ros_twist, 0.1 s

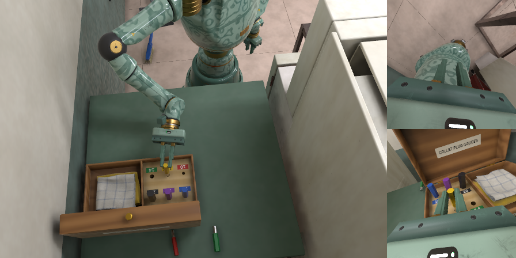R 325 -661 966, 57 -77 -28, -80 -59 0, 17. L 39 256 566, -1 0 -100, 99 -16 -1, 24. Base. Camera 751 -957 2086, -35 36 -87, 74 67 -2

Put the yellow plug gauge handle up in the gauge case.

right_twist: {linear: {x: 0.003, y: 0.004, z: -0.020}, angular: {x: 0.00, y: 0.00, z: 0.00}}
right_gripper: {position: 0.000}
left_twist: {linear: {x: 0.000, y: 0.000, z: 0.000}, angular: {x: 0.00, y: 0.00, z: 0.00}}
left_gripper: {position: 0.024}
cmd_vel: {linear: {x: 0.000, y: 0.000}, angular: {z: 0.00}}
